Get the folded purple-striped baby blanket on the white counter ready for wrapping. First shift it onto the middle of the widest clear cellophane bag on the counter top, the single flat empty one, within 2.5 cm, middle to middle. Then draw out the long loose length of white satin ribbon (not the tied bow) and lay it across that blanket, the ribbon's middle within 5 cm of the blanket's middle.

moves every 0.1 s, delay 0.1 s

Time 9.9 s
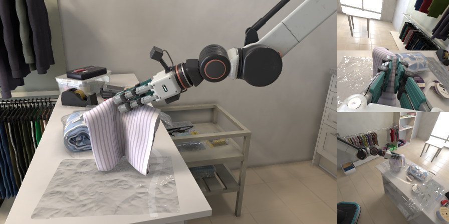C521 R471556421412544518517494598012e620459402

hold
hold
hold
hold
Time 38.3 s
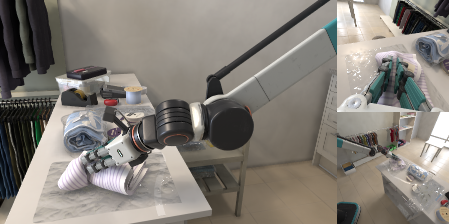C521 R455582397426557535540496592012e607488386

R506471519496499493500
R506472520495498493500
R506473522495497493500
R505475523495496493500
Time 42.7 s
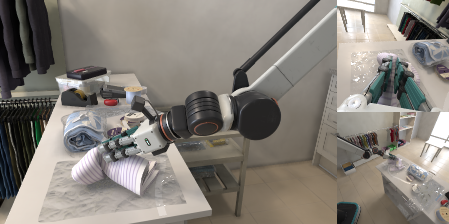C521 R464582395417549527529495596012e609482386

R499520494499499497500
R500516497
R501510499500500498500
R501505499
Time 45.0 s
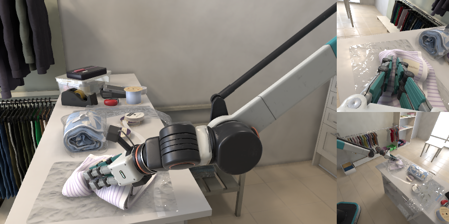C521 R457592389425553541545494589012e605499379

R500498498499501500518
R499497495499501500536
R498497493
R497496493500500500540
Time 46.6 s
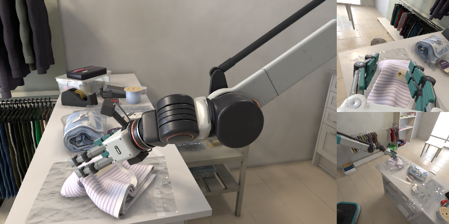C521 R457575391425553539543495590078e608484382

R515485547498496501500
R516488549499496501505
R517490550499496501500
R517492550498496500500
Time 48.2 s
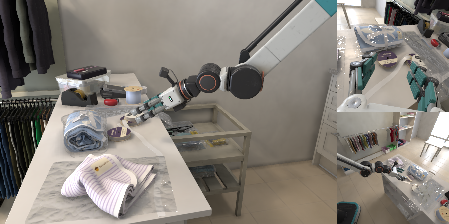C521 R481579465421553531537500593083e616472421

hold
R501501501500500500495
R499505502500500500480
R497511503
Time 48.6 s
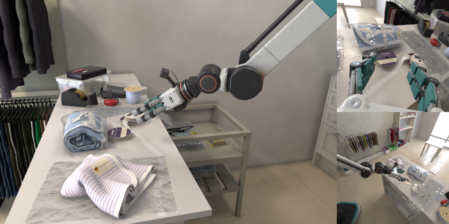C521 R481581466421553532537500593080e615474421

R496516504500501500465
R496520505
R495522505500500500486
R496520504
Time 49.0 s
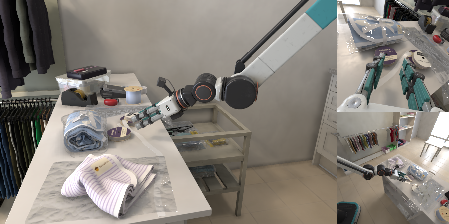C521 R478590468422553532538500593037e612483422

R497518503
R499513501
R501509500
R502504500
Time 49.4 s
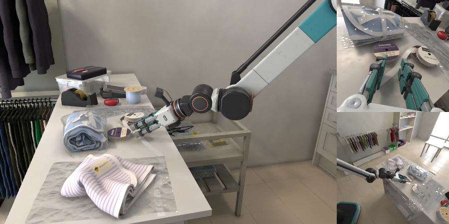C521 R477597468422553532538500593036e610489423

R501502501500500500492
hold
R502499502500500500485
hold
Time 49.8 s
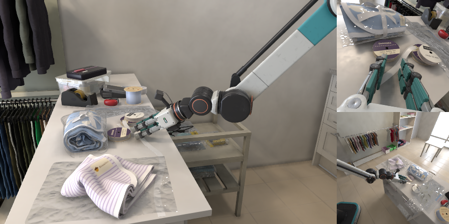C521 R477598469422553532538500593021e610490423

R502498502500500501490
R501498502
R501499502500500500493
R501499502500500500493
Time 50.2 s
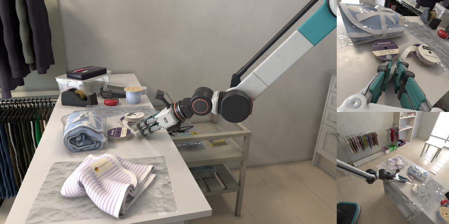C521 R477598470421553532538500593005e610490424

R501498502
R501498502500500500495
hold
R500496499
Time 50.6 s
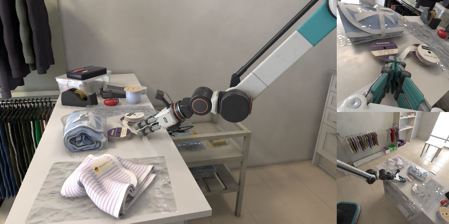C521 R477598470421553532538500593001e610491424

R498493498
R496488496
R494483495
R493476491
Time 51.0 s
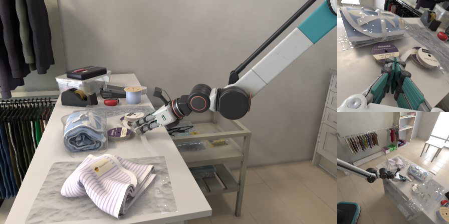C521 R475594469422553532538500593001e610488423

R493470488
R494465486
R494463484
R495464484
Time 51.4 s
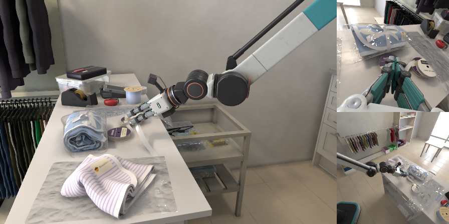C521 R471578461422553532538500593001e613479418

R496468486
R497477490
R498485494
R500492497
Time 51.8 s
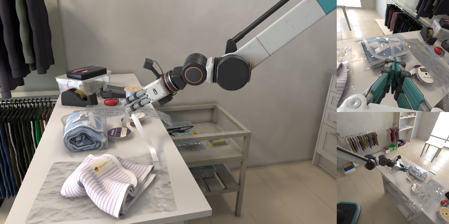C521 R469570457422553532538500593001e614473415

hold
hold
R502498501
hold
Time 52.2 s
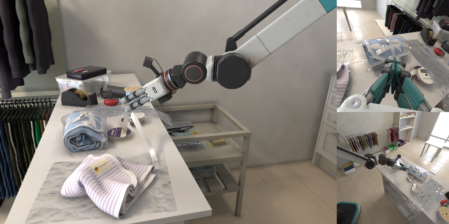C521 R469570457421553532538500593001e615472415

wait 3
R505497502
R511496503
R520494506500501500500
R529493509
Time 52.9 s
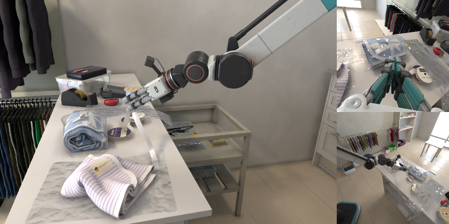C521 R472569458421553532538500592001e617469416

R537491512
R543489515500501500500
R545487518500502499500
R544485519500502499500
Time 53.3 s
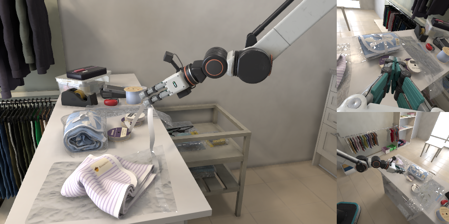C521 R489565464422552534539500592001e625457418

R542481522499503499500
R538476525499504499500
R532471527500504499500
R526467526500504500500
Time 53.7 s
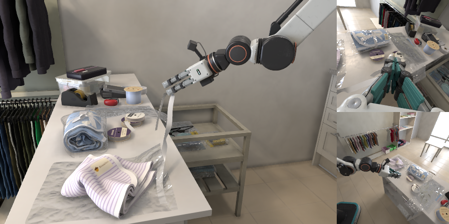C521 R506557473424554536543500590001e636445421

R517464522500504500500
R509461518501503500500
R500456511
R492452506
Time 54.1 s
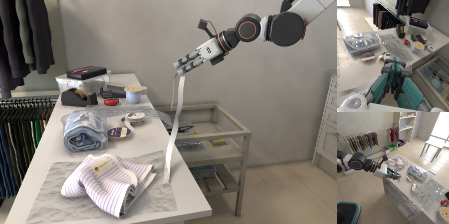C521 R512541482426555540548500588001e646436420

R487451502
R484452499500499502500
R483454495
R482456491501498502500
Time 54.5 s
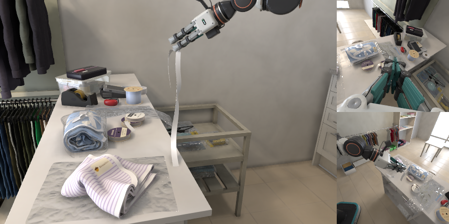C521 R506520483426554539547500588001e651432417

R480460484501497502500
R478466477500497501500
R477473468500497501500
R476479462501496501500
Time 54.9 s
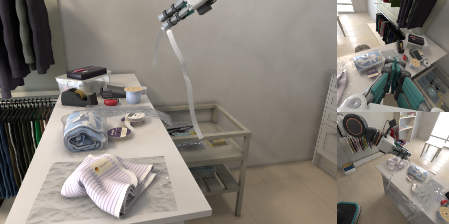C521 R495503473424554536543500590001e651431413

R477484459501496501500
R478488459500496501500
R479496459500496501500
R480505459500497501500
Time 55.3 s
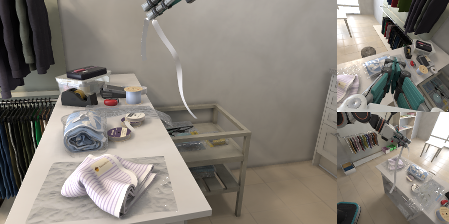C521 R485498457422553533539500592001e647433408

R482514460
R484521460499498500500
R485525460
R486528461
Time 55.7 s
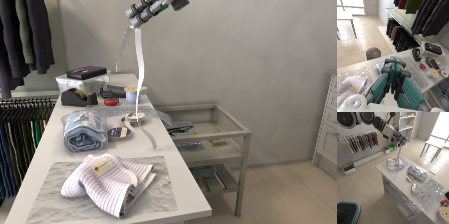C521 R475508436421553530536500593001e639438403

R486528461
R486527461500499500500
R486527462
R486528463
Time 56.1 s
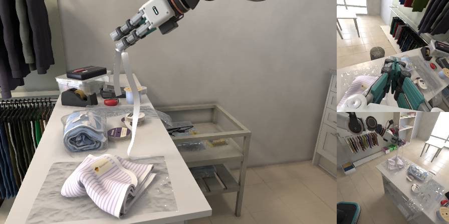C521 R469520421420553530535500594001e631446397

R485528462500499500500
R484528461
R484528461500499500500
R485528462499498500500
